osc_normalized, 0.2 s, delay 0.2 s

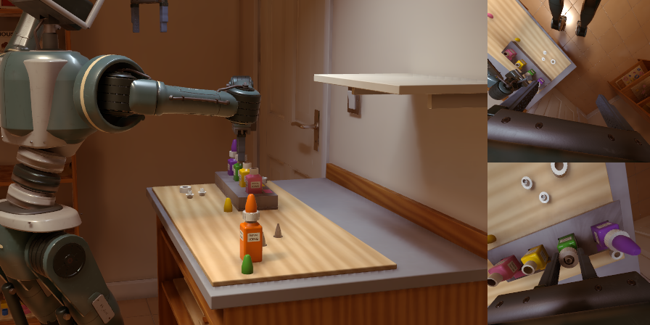R 549 -180 984, 1 1 -100, 70 71 1, 32. L 412 60 1359, 0 0 -100, 0 100 0, 110. Base. Camera -931 -1433 1320, 75 63 -18, 64 -77 0

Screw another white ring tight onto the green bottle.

[-0.003, -0.002, -0.001, 0.008, 0.006, -0.651, 0.52, 0.000, 0.000, 0.000, 0.000, 0.000, 0.000, -1.00, 0.000, 0.000, 0.000]
